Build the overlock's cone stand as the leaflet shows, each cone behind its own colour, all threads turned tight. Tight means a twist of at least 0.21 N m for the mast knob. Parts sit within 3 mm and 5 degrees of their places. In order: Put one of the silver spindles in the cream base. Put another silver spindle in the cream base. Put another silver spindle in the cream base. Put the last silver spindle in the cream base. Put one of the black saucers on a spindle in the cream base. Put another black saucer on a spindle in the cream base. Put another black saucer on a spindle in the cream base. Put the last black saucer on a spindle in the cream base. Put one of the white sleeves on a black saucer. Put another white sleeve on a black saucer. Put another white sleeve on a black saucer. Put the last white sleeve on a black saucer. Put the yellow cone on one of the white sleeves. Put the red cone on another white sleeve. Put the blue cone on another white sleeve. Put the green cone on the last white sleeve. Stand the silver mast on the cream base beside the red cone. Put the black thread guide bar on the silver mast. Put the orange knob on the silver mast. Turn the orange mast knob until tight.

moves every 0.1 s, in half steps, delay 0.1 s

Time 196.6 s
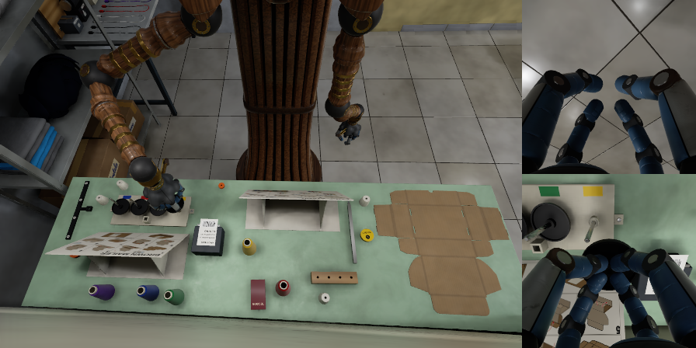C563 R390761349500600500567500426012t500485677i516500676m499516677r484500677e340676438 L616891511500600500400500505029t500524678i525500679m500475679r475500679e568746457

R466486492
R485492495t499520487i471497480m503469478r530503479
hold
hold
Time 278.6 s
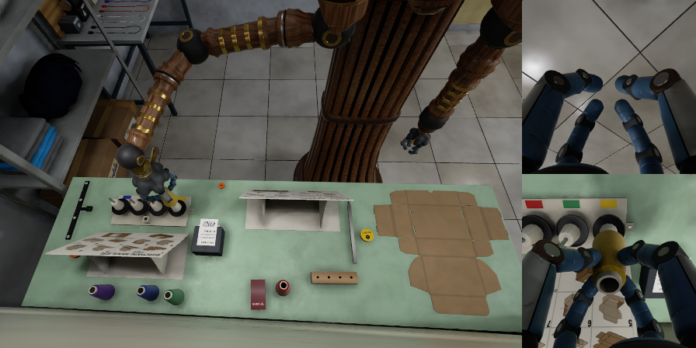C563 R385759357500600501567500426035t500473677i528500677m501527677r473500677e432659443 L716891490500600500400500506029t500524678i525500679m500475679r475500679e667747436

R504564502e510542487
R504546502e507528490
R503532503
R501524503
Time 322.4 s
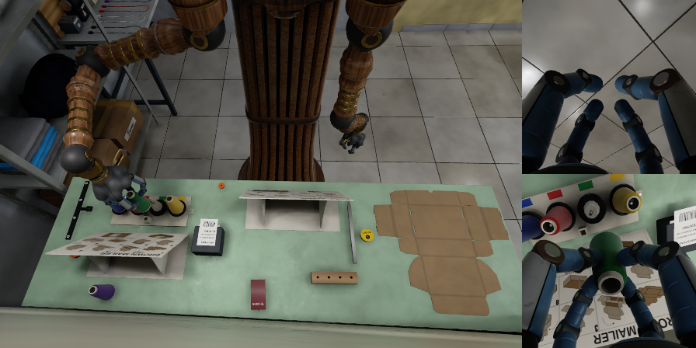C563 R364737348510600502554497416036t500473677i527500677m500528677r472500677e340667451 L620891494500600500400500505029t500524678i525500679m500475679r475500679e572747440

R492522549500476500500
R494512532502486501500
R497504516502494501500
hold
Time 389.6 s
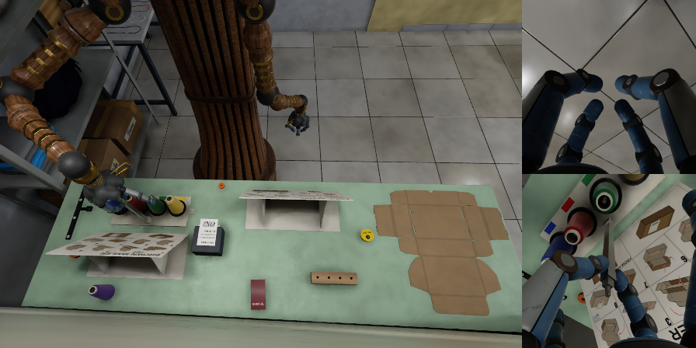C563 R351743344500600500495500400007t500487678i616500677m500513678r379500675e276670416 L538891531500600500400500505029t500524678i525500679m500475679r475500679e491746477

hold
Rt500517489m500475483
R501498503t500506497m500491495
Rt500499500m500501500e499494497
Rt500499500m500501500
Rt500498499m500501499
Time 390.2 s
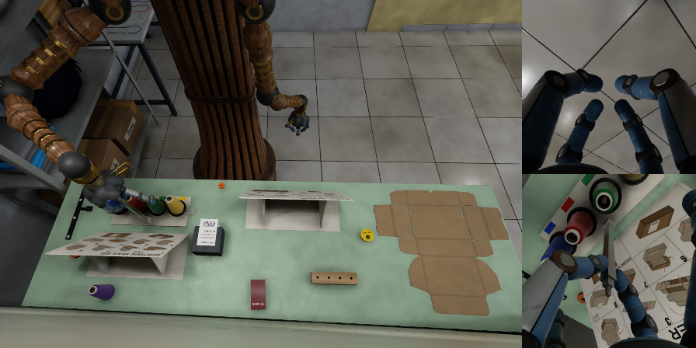C563 R351743344500600500495500400011t500485678i616500677m500516678r379500675e276669416 L538891531500600500400500505029t500524678i525500679m500475679r475500679e491746477

Rt500498499m500502499
R501500503t500494500i505500497m500506500r496500497
Rt500493501i516500491m500508501r486500491
Ri520500488m500506501r481500487
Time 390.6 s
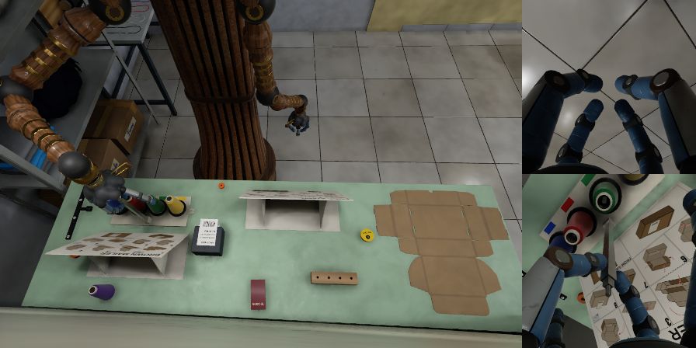C563 R351743344500600500495500400019t500481678i618500676m500519678r378500674e276669416 L538891531500600500400500505029t500524678i525500679m500475679r475500679e491746477

Ri520500488r484500489
R502496501i515500489r488500491
R502480501i510500492r492500494
R501466503
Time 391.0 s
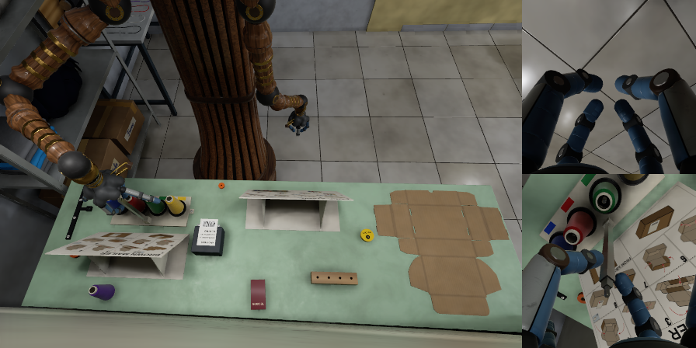C563 R351742344500600500495500400027t500477679i642500661m500523678r358500661e276669416 L538891531500600500400500505029t500524678i525500679m500475679r475500679e491746477

R501464503i505500496r498500498
R501470503
R501484503r498500498
R502494501
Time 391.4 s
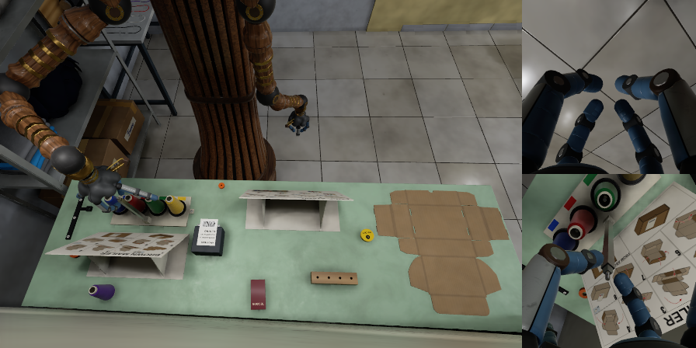C563 R351736344500600500495500400027t500477679i645500659m500523678r357500660e275666415 L538891531500600500400500505029t500524678i525500679m500475679r475500679e491746477

Rr496500496
hold
hold
Rt500499501m500501501r496500496
Rt500487505m500513505
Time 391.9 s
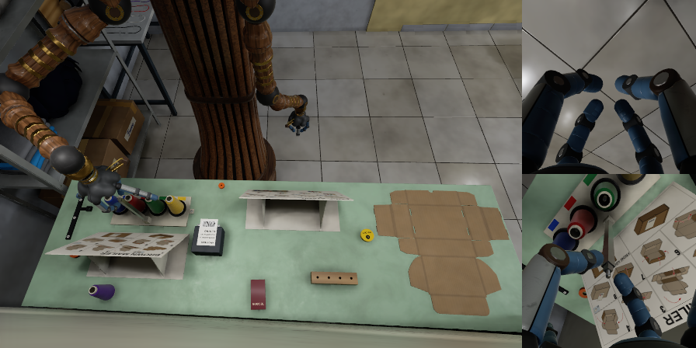C563 R351735344500600500495500400028t500476679i646500658m500523679r357500660e275666415 L538891531500600500400500505029t500524678i525500679m500475679r475500679e491746477

Rt500460509m500541509
Rt500434504m500565505
Rt500436498m500567498
Rt500455493m500552491
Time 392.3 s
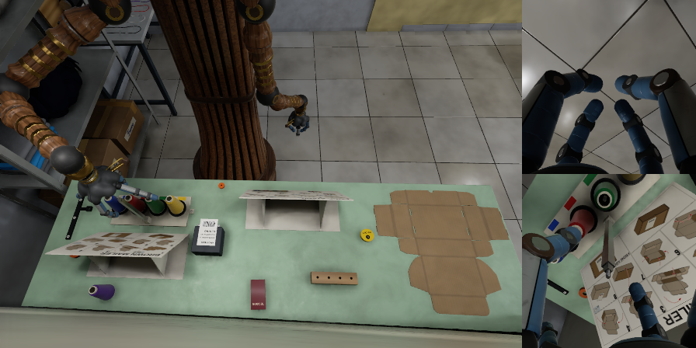C563 R351736344500600500495500400146t500415686i646500658m500581687r357500660e275666415 L538891531500600500400500505029t500524678i525500679m500475679r475500679e491746477

Rt500475493m500529492
Rt500487495
hold
Rt500497499
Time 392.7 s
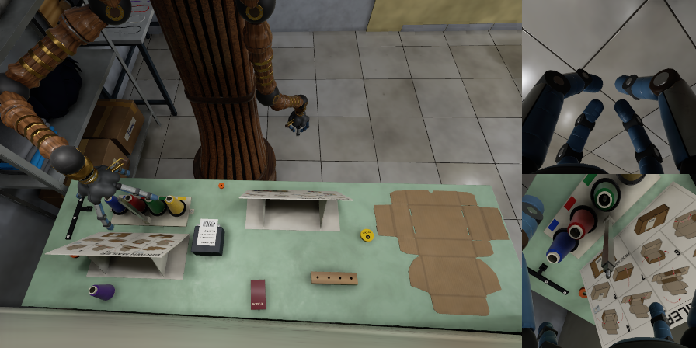C563 R351735344500600500495500400196t500390679i646500658m500609679r357500660e275666415 L538891531500600500400500505029t500524678i525500679m500475679r475500679e491746477

Rt500499500
R501494503t500508501m500498500r497500497
R497476503500496500500t500515501m500492500
R485458504500492500500t500513500m500488500e488470503
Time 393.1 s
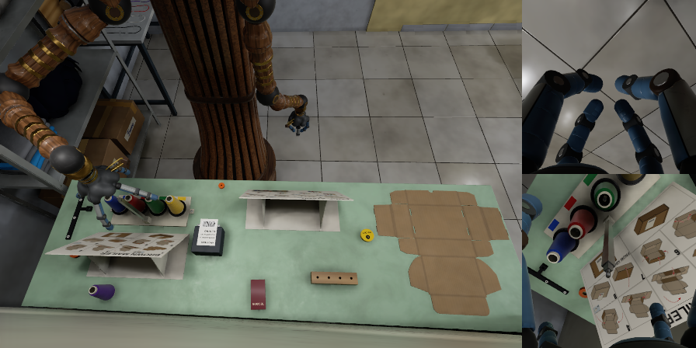C563 R351735344500600500496500400196t500393679i646500658m500608679r357500661e275666415 L538891531500600500400500505029t500524678i525500679m500475679r475500679e491746477

R457464507500482500500t500509500m500489500e475466522
R430484511500472500500t500505500m500489500e469478541
R416512511500466500500t500505500m500489500e468492552
R414532512500464500500t500505500m500489500e471502555
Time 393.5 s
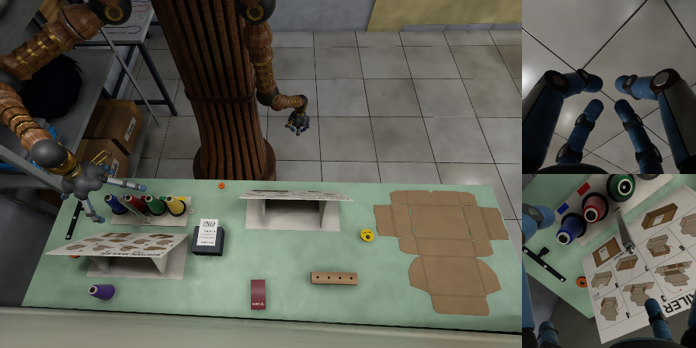C563 R337730345500600500516500401166t500407679i646500658m500592679r358500661e268660424 L538891531500600500400500505029t500524678i525500679m500475679r475500679e491746477

R414542512500464500500t500506500m500489500e474502554
R416542511500464500500t500507500m500489500e478502549
R416542511499464502500t500507500m500489500e481504548
R416542511499464502500t500507500m500489500e482502547
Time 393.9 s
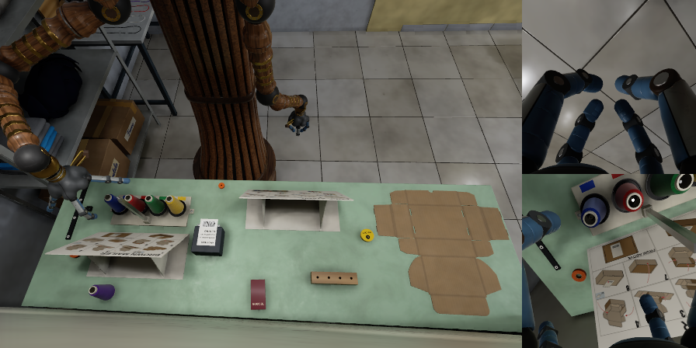C563 R320739347500600500541500409147t500414679i646500658m500580679r358500661e264660433 L538891531500600500400500505029t500524678i525500679m500475679r475500679e491746477

R416542511499466502500t500508500m500489500e483498543
R416542513499466502500t500508500m500488500
R416540513499464502500t500508500m500488500
R416542511500464500500t500508500m500488500
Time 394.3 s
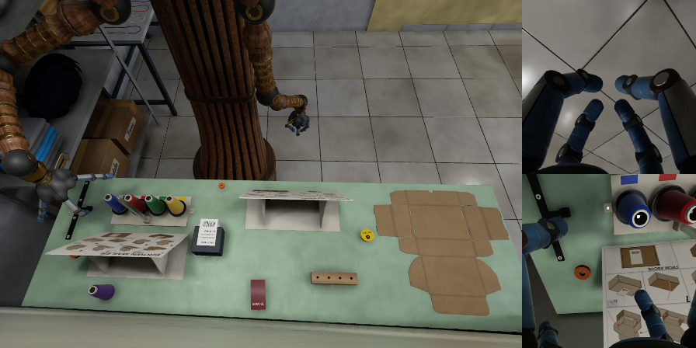C563 R298750350500600500567500426121t500424679i646500658m500565679r358500661e260661445 L538891531500600500400500505029t500524678i525500679m500475679r475500679e490746477

R416542511500464500500t500508500m500488500e492500527
R416542511499464502500t500511500m500487500e493500525
R416540511497466501500t500512499m500487499e496506524
R418540512497466501500t500512499m500487494e497508521
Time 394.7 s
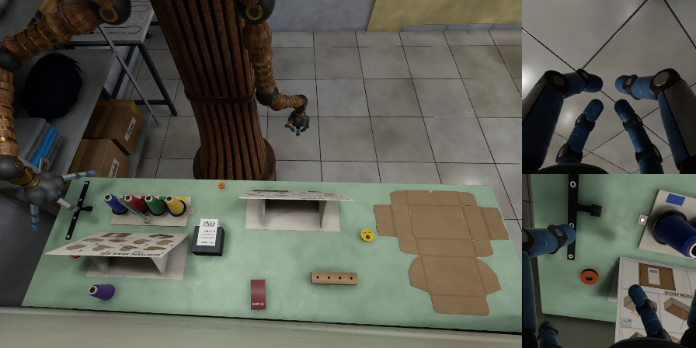C563 R279760352501600500585499448094t500437679i646500658m500551679r358500661e258662450 L538891531500600500400500505029t500524678i525500679m500475679r475500679e490746477

R420538513499466502500t500512499m500487489e499506513
R427536512499468502500t500512500m500489487e500508509
R445526506499476502500t500511499m500488489
R465514504499486502500t500511495m500489494
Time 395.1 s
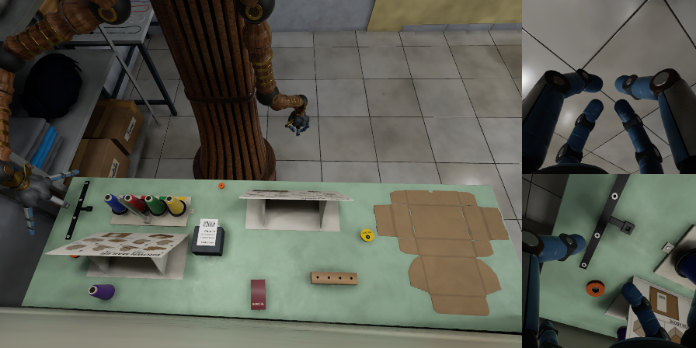C563 R262769354501600500595499469064t500451678i646500658m500535666r358500661e258664452 L538891531500600500400500505029t500524678i525500679m500475679r475500679e491746477

R486504502498494504500t500511490m500491497
Rt500510488m500497499
R503496503499500502500t500511489m500497499
R501498503t500510494m500498500
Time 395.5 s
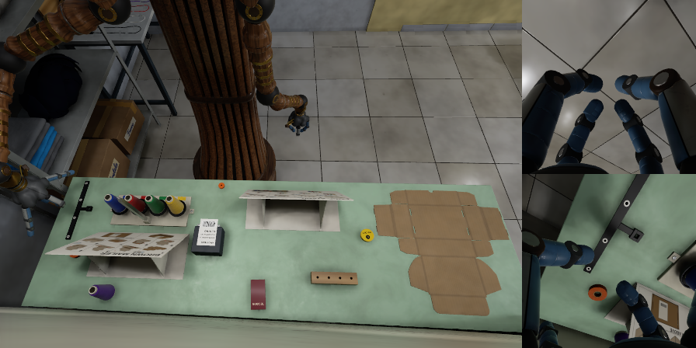C563 R260769354500600500596500472043t500465666i646500658m500527663r358500661e258664452 L538891531500600500400500505029t500524678i525500679m500475679r475500679e491746477

Rt500508497
Rt500502502m500499500
Rt500498501i498500502m500493496r498500498
Rt500494500i500500499m501500500r496500496
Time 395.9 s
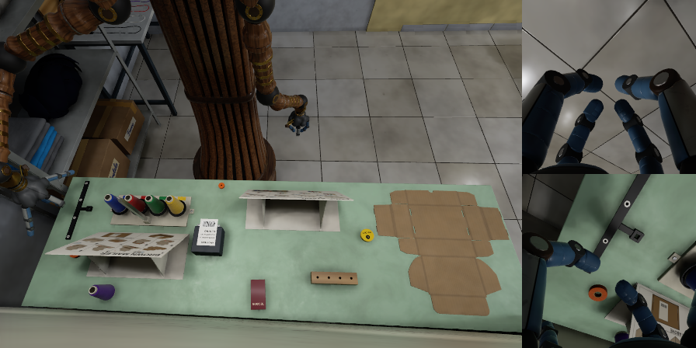C563 R260770354500600500596500472035t500472664i646500658m500526663r358500661e259664452 L538891531500600500400500505029t500524678i525500679m500475679r475500679e491746477

Rt500502498m500501500r496500496
R504508502t500505499m500503502
R503532503i505500496
R500560504i505500496
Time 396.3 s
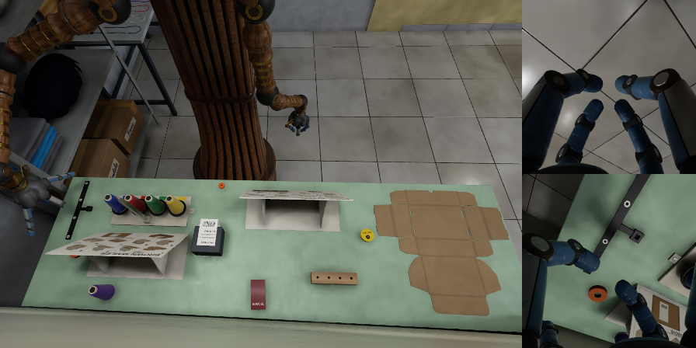C563 R260771354500600500596500472033t500473663i641500662m500525662r359500662e259665452 L538891531500600500400500505029t500524678i525500679m500475679r475500679e491746477

R502584505e517544486
R502594505e521548483
R500588504e523548484
R503574503
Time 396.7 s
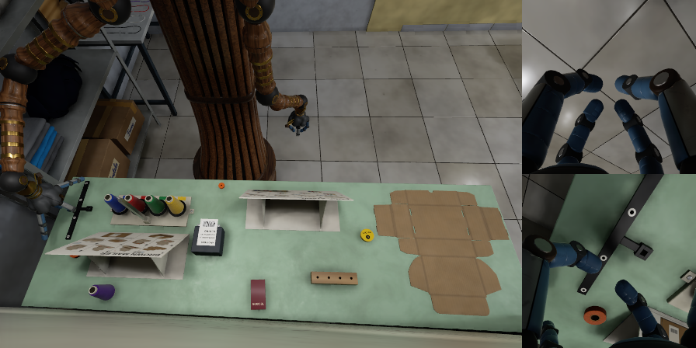C563 R260791355500600500596500472032t500474663i646500658m500525663r359500662e262674449 L538891531500600500400500505029t500524678i525500679m500475679r475500679e490746477

R503558503
R503548503
R501540503
R502528501
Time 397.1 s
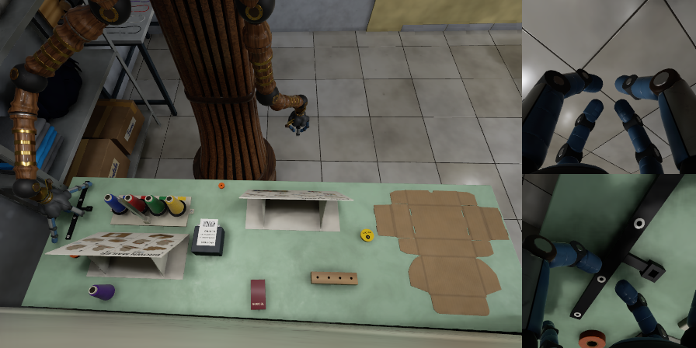C563 R260804355500600500596500472032t500474663i646500657m500525663r359500662e267683446 L538891531500600500400500505029t500524678i525500679m500475679r475500679e490746477

R502512501
hold
hold
hold
hold
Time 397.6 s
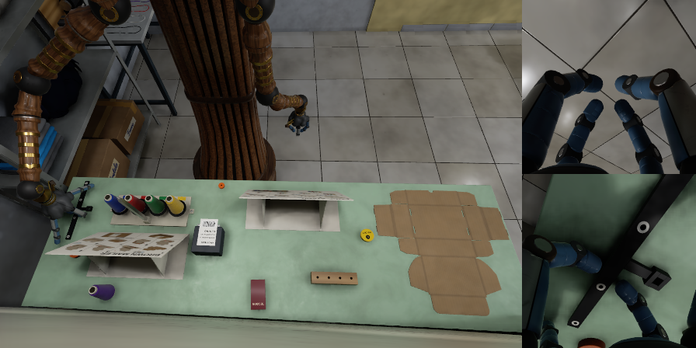C563 R260807355500600500596500472032t500474663i646500657m500525663r359500662e269685445 L538891531500600500400500505029t500524678i525500679m500475679r475500679e490746477

Rt500505500m500495500
hold
Rt500505500m500495500
Rt500505500m500495500
Rt500505500m500495500
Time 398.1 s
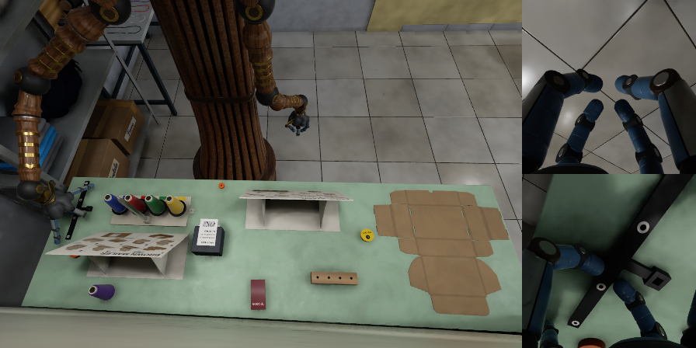C563 R260807355500600500596500472022t500480663i646500657m500521663r359500662e269685445 L538891531500600500400500505029t500524678i525500679m500475679r475500679e490746477

Rt500505500m500495500
Rt500502498m500497498
Rt500505495i497500503m500492493r498500498
Rt500508492i493500506m500486489r502500502
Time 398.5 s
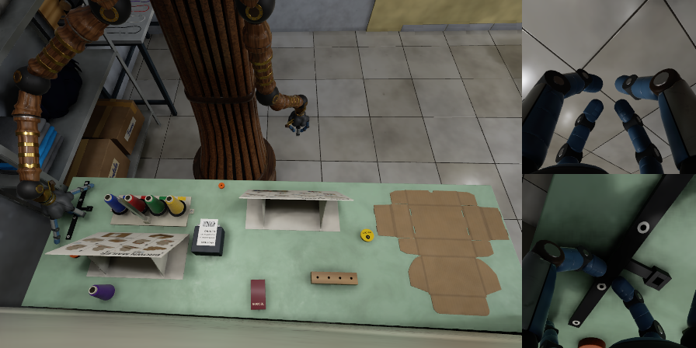C563 R260807355500600500596500472017t500482664i646500657m500518664r359500662e269685445 L538891531500600500400500505029t500524678i525500679m500475679r475500679e490746477

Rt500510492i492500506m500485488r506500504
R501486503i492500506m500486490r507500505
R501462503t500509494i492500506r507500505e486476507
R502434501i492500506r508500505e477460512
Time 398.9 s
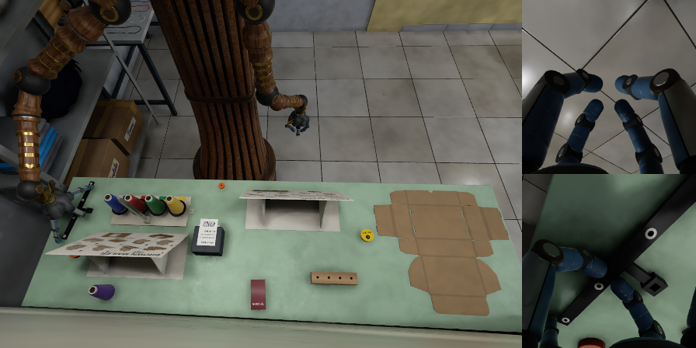C563 R260805355500600500596500472015t500483662i638500664m500517662r365500667e267683446 L538891531500600500400500505029t500524678i525500679m500475679r475500679e490746477

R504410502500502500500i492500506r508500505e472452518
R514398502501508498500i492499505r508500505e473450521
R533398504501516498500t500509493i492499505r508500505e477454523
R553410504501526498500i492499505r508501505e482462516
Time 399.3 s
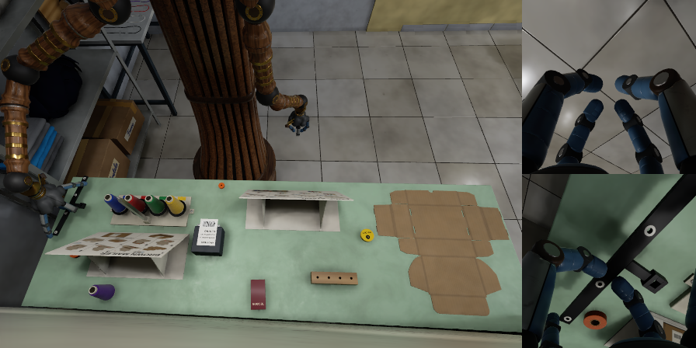C563 R261788355499600500595500469015t500483663i631501669m501517662r372499671e262674450 L538891531500600500400500505029t500524678i525500679m500475679r475500679e491746477

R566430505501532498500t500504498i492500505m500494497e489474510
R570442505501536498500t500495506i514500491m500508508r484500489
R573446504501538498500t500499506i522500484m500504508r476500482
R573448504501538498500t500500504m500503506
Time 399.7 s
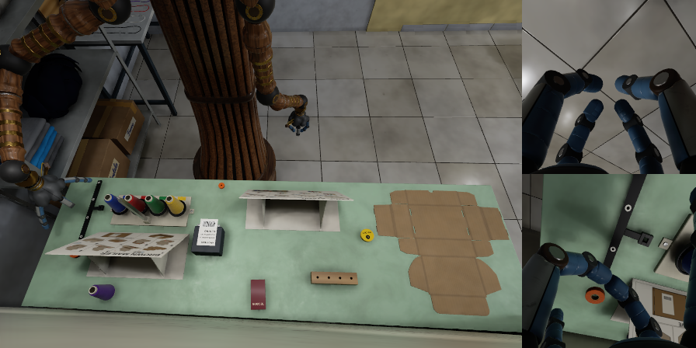C563 R276770356499600499583500445001t500489660i630500670m500509658r371500671e259668454 L538891531500600500400500505029t500524678i525500679m500475679r475500679e491746477

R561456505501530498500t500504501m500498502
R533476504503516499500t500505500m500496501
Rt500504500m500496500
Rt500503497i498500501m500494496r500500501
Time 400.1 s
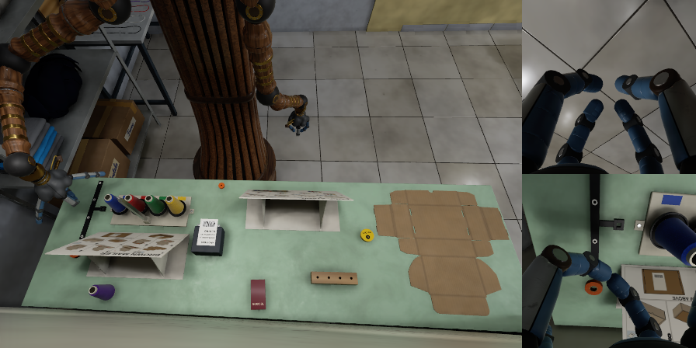C563 R286763357499600500572500430000t500492663i645500658m500509663r355500657e259667454 L538891531500600500400500505029t500524678i525500679m500475679r475500679e491746477

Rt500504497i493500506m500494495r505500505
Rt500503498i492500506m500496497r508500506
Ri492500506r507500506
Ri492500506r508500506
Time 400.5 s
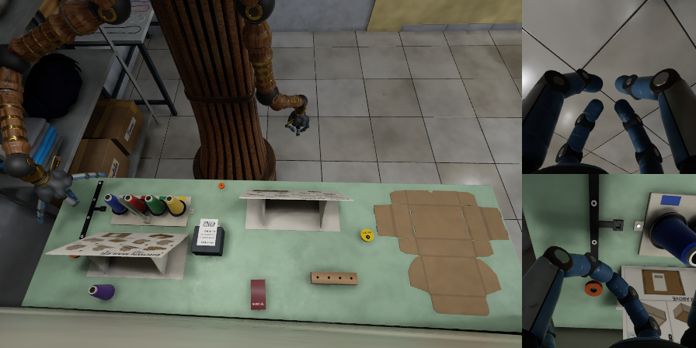C563 R286763357500600500572500430000t500493663i639500663m500508663r360500662e259667454 L538891531500600500400500505029t500524678i525500679m500475679r475500679e491746477

Rt500502498i494500504
Rm500497497r507500505
Rt500501498
R499506502500496500500t500499499i501500500m500499498r501500501
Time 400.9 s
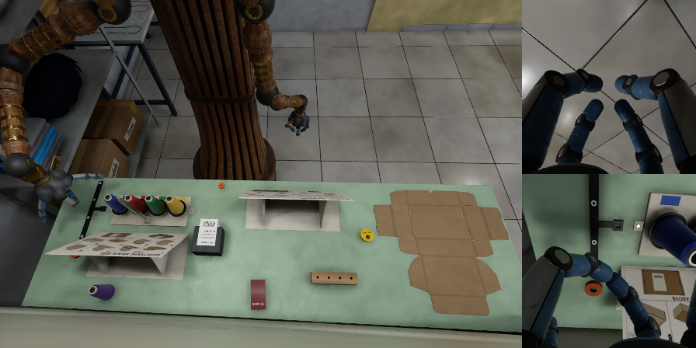C563 R286763357500600500572500431000t500492663i632500668m500508663r366500667e259667454 L538891531500600500400500505029t500524678i525500679m500475679r475500679e491746477

R495520502500488500500t500492500i507500496m500507500r494500496
R489532500499480502500t500486500i511500492m500516500r488500491
R487542499499474502500t500483501i512500490m500518501r488500490
R486546498500472500500i506500495m500513501
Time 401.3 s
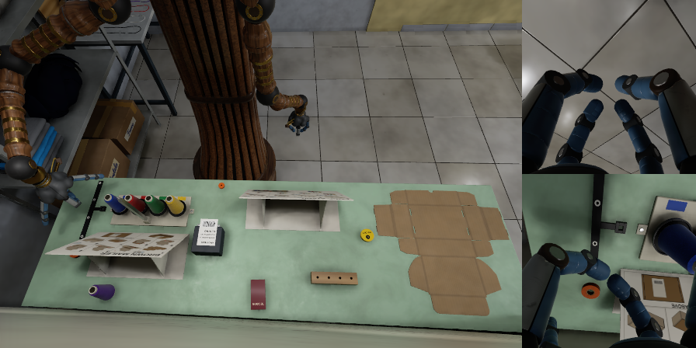C563 R284768356500600500578501437009t500485662i639500664m500514662r362500664e260669453 L538891531500600500400500505029t500524678i525500679m500475679r475500679e491746477

R486546498498472499500t500494500i505500496
R485546500498472499500t500499500i505500496m500501501
R485546500499474502500e507512488
R486548498499476502500e508512486
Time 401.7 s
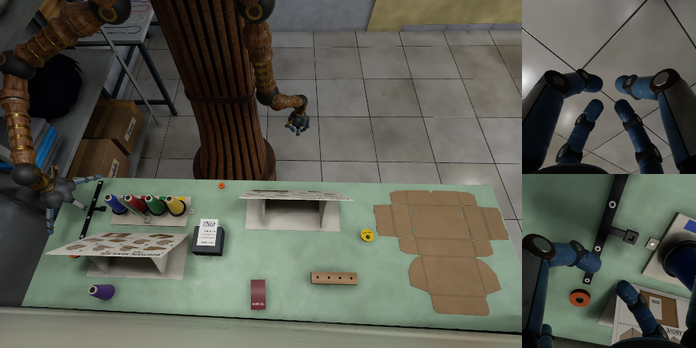C563 R280779356500600500590500456033t500474663i644500660m500526663r354500657e262673451 L538891531500600500400500505029t500524678i525500679m500475679r475500679e491746477

R487548499497478501500e509516489
R491546500498482499500
R495540502500488500500
R499538502499494502500
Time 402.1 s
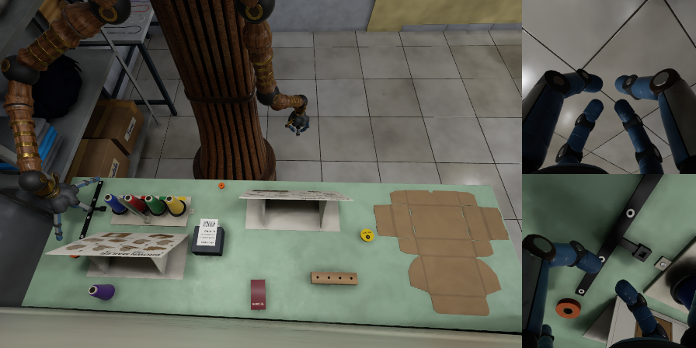C563 R277792355501600500596499473032t500474663i646500657m500526663r354500657e264677448 L538891531500600500400500505029t500524678i525500679m500475679r475500679e491746477

R500536500
R501536503
R503538503
R502536501
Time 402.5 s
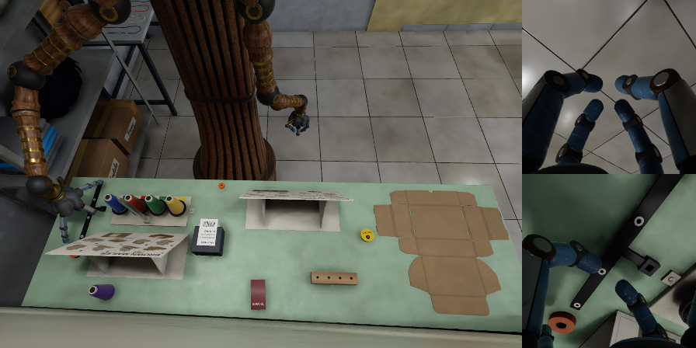C563 R277800355500600500597500475032t500474663i646500657m500526663r354500657e267683447 L538891531500600500400500505029t500524678i525500679m500475679r475500679e491746477

R502532501
R501522503
hold
R502498501
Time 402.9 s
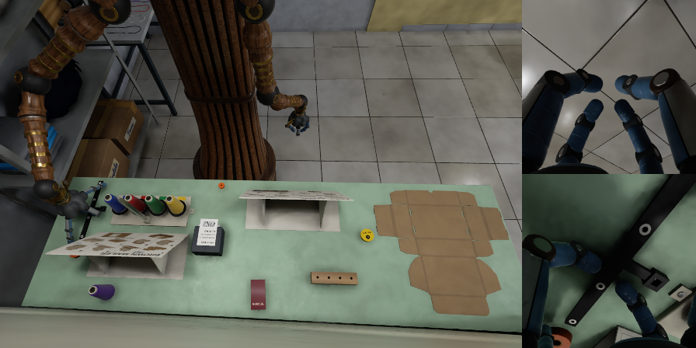C563 R277807355500600500597500474032t500474663i646500657m500526663r354500657e269686446 L538891531500600500400500505029t500524678i525500679m500475679r475500679e491746477

hold
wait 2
Rt500503500m500496500
R502500501t500505500m500494500
Rt500505500
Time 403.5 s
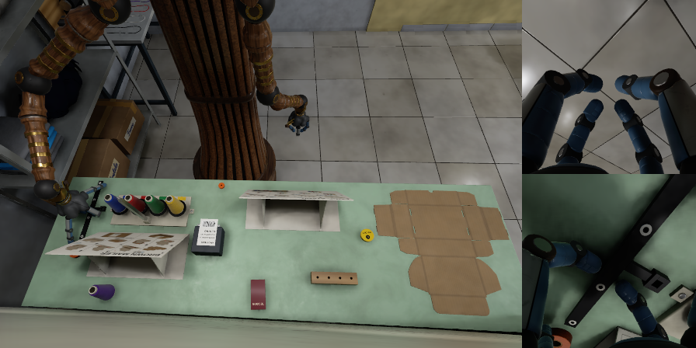C563 R277807355500600500597500474029t500475663i646500657m500524664r354500657e269686446 L538891531500600500400500505029t500524678i525500679m500475679r475500679e491746477

Rt500505500m500494499
Rt500505500m500494500
Rt500505500m500494500
Rt500502499m500497498
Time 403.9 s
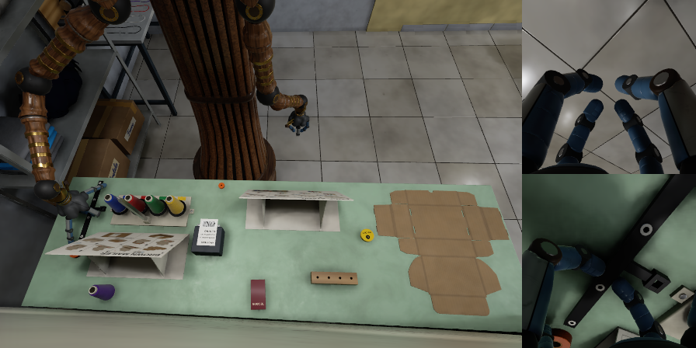C563 R277807355500600500597500474017t500481664i646500657m500518664r354500657e269686446 L538891531500600500400500505029t500524678i525500679m500475679r475500679e491746477

R501498503t500505495i496500503m500492493r505500504
Rt500508492i493500506m500487488r508500506
Rt500509492i492500506m500486488r508500506
R502490501t500509494i492500506m501486490r508500506e495490498
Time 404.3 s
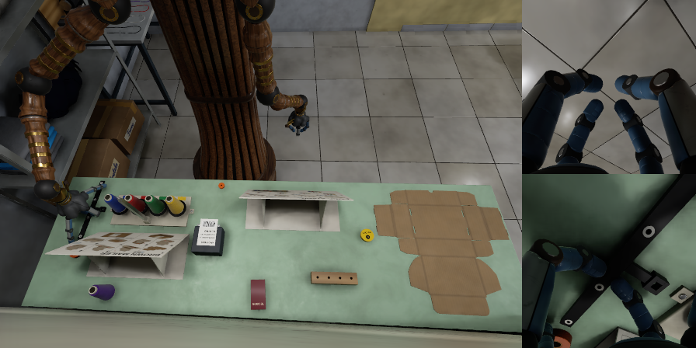C563 R277807355500600500597500474015t500482662i643500660m499517662r358500660e269686446 L538891531500600500400500505029t500524678i525500679m500475679r475500679e491746477

R502482501i492500506r508500506
R501478503i492500506r508500505
R501478503i492500505r508500505
R502478501i492500505r508500505
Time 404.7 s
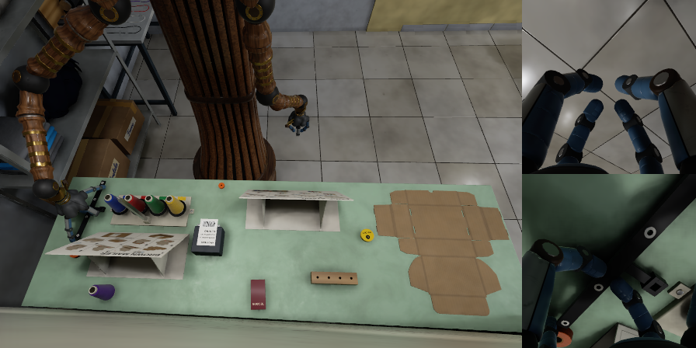C563 R277805355500600500597500474015t500482663i635500667m499517662r366500667e268684446 L538891531500600500400500505029t500524678i525500679m500475679r475500679e490746477

R502478501i492500505r507500504
Ri492500505r507500504
R504494502i491500505r507500504
hold
